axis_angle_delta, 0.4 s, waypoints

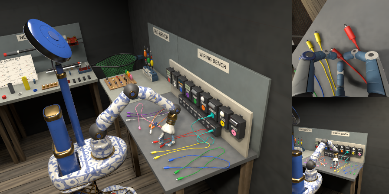R 444 -126 827, -49 -19 -85, 79 32 -53, 19, tips 0 -18 132, 15 9 132, -15 9 132. Base. Camera -45 -1334 1930, 28 83 -49, 92 -37 -10

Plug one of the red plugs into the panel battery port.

position: -0.1 -0.2 -0.4; rotation: -0.01 -0.07 1.00 0.5; gripper: 2.0; thumb: 0.0 0.0 0.0; index: 0.0 0.0 0.0; middle: 0.0 0.0 0.0
